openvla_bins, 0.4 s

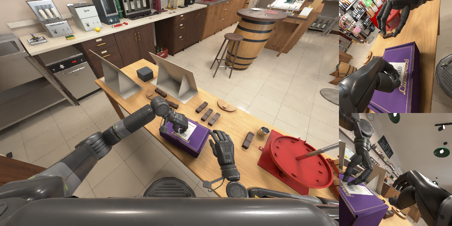R 205 120 552, -9 -36 93, -5 -93 -37, 30, tips 15 24 125, 21 69 126, 4 69 125, -13 70 122, -28 71 110. L 55 103 639, -4 61 79, -100 -1 -4, 5, tips 15 -37 124, 20 -58 126, 4 -57 126, -13 -58 122, -28 -59 109. Base. Head 0 52. Camera 1464, 0 -62 -78

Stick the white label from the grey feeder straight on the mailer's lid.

128 128 128 128 128 128 80 128 128 128 128 128 128 128 128 128 128 128 128 128 128 128 138 135 123 128 128 128 10 128 128 128 129 129 127 128 128 128 128 128 128 128 128 128 128 128 128 128 128
